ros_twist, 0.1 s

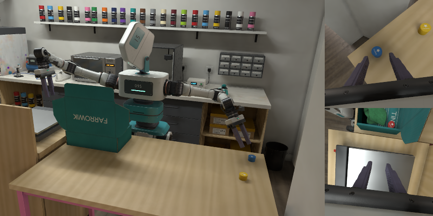R 416 -488 282, 0 14 -99, 100 2 0, 40. L 289 720 89, 31 50 -81, 85 -53 0, 60. Base. Camera 1747 619 747, -91 -25 -32, -28 96 4

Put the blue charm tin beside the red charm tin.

right_twist: {linear: {x: 0.000, y: 0.000, z: 0.000}, angular: {x: 0.00, y: 0.00, z: 0.00}}
right_gripper: {position: 0.040}
left_twist: {linear: {x: -0.004, y: 0.007, z: -0.009}, angular: {x: 0.00, y: 0.00, z: 0.00}}
left_gripper: {position: 0.060}
cmd_vel: {linear: {x: 0.000, y: 0.000}, angular: {z: 0.00}}
